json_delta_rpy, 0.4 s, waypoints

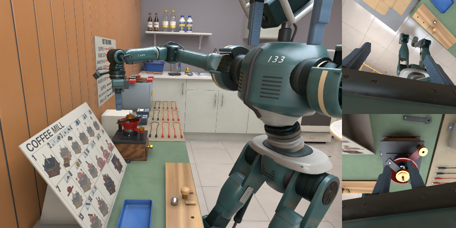R 470 -423 983, -1 0 -100, -18 -98 0, 34. L 350 261 1249, 0 0 -100, 0 -100 0, 110. Base. Camera 690 553 1224, -42 -87 -26, -90 43 3

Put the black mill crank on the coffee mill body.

{"right": {"position": {"x": 36.4, "y": -7.1, "z": -41.4}, "rotation": {"roll": 0.1, "pitch": -0.1, "yaw": -25.2}, "grip": 0.28}, "left": {"position": {"x": 0.1, "y": 0.0, "z": -0.1}}, "base": {"forward": -0.1, "left": 0.1, "turn_left": 0.0}}
